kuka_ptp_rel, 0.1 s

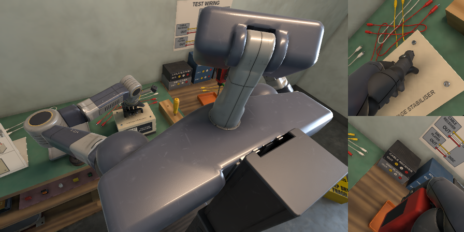R joints 84 80 -46 112 82 -100 19, 396 -374 320, 0 0 -100, 100 0 0, 36, tips 17 13 124, 23 64 127, 6 64 127, -12 54 121, -28 56 109. L joints 30 85 -90 100 69 -84 64, 454 71 133, -33 4 -94, -94 10 33, 0, tips 65 -95 80, 23 -66 96, 5 -67 101, -13 -63 97, -33 -107 100. Torso joints 527. Base. Camera -118 230 789, 57 -38 -73, -48 -87 8

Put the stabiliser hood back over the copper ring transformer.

R: GRIP(20.8)
